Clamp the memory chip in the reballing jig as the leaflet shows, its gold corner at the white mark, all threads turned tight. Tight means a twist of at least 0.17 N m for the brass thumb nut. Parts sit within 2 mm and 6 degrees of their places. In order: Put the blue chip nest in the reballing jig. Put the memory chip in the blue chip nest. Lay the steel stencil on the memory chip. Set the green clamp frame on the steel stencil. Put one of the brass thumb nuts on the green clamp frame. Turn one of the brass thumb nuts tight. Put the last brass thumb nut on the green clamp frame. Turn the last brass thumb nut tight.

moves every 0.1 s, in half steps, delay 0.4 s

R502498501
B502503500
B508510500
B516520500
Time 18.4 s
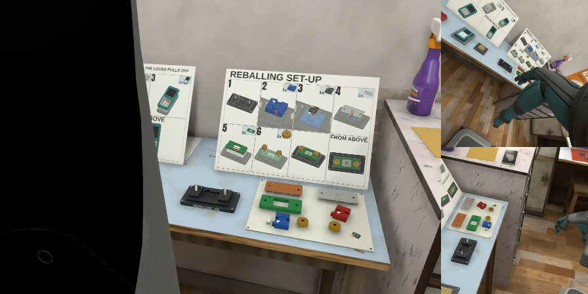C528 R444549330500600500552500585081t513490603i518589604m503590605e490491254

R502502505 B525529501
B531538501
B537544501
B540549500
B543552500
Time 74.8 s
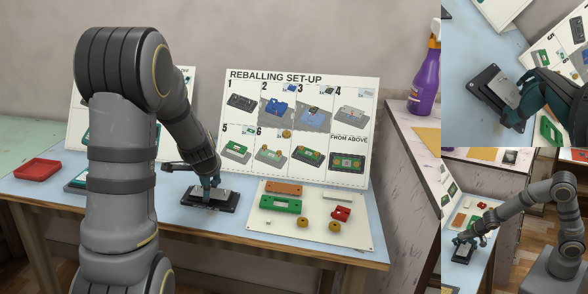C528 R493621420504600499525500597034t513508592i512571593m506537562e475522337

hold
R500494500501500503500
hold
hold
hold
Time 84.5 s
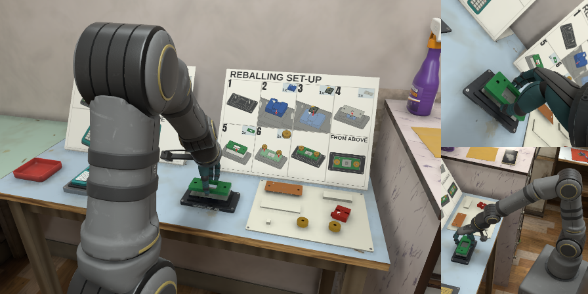C528 R493615420502600499525501597041t513512604i520566605m506566605e477521332

R500504500
R500510500t499514498i500493499m499492498
R501516498
R503516499
R503512499
hold
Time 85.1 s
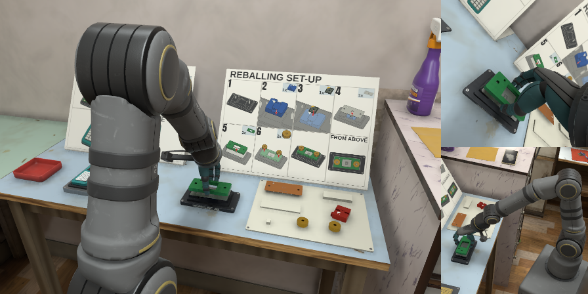C528 R492615420502600499524501597041t513512604i520566605m506566605e477521333

hold
hold
R500500500t500511499i500495500m500494499
Rt500504500i500498500m500498500
Rt500499500i500501500m500501500
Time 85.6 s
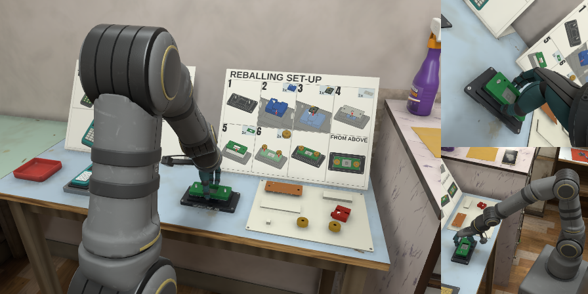C528 R493618420502600499525501597041t512512604i520566605m505566605e477521334

Rt500499500i500501500m500501500
Rt500498500i500502500m500502500
Rt500498500i500502500m500502500
Rt500495500i500505500m500506500
Rt500496500m500505500
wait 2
R503498499
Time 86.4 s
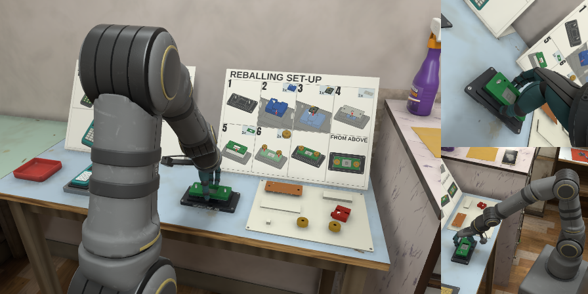C528 R492618420502600499525501597047t512509605i520568605m505569605e477522335

R503484499
R504466497
R514448494
R530436486
R560440472
R587452459502500501500
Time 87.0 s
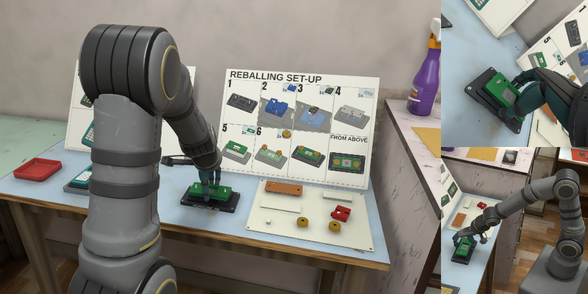C528 R492618420502600499525501597054t512506605i520572605m505573605e477521334

R610472449
R624490443
R632508438
R634518437
R632530438502500501500
